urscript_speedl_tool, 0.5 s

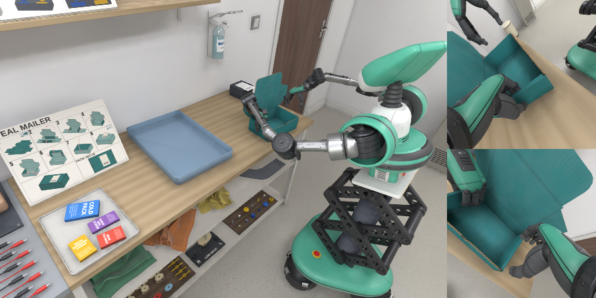R 431 736 1385, 5 100 -3, -79 6 61, 70, tips 15 4 125, 21 89 125, 4 90 125, -13 89 122, -27 90 109. L 236 825 1261, -5 100 -6, -78 -7 -62, 4, tips 15 -41 123, 21 -60 125, 4 -60 124, -13 -59 121, -28 -58 110. Base. Camera 1643, 3 61 79, 100 -5 0

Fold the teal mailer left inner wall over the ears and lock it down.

speedl(in_tool([-0.080, 0.071, 0.006, -0.08, 0.02, 0.20]), a=5) # right
rq_move(80) # right
set_thumb([0.001, -0.008, 0.000]) # right
set_index([0.000, 0.003, 0.000]) # right
set_middle([0.000, 0.000, 0.000]) # right
set_ring([0.000, 0.000, 0.000]) # right
set_little([0.000, 0.000, 0.000]) # right
speedl(in_tool([-0.074, 0.010, 0.000, 0.00, 0.00, 0.00]), a=5) # left
rq_move(255) # left
set_thumb([0.002, -0.001, 0.000]) # left
set_index([0.000, 0.000, 0.000]) # left
set_middle([0.000, 0.000, 0.000]) # left
set_ring([0.000, 0.000, 0.000]) # left
set_little([0.000, 0.000, 0.000]) # left
set_base([0.000, 0.000, 0.000])
